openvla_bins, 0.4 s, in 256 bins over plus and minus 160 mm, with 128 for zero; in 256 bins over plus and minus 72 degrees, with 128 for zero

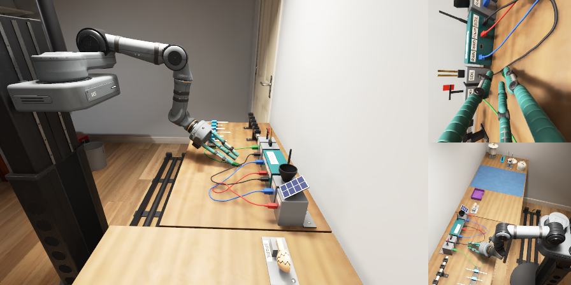R 79 63 853, 79 60 -12, -59 68 -43, 31. Base. Camera 457, -1 -91 -42

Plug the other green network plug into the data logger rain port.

128 136 132 128 128 128 62 128 128 128
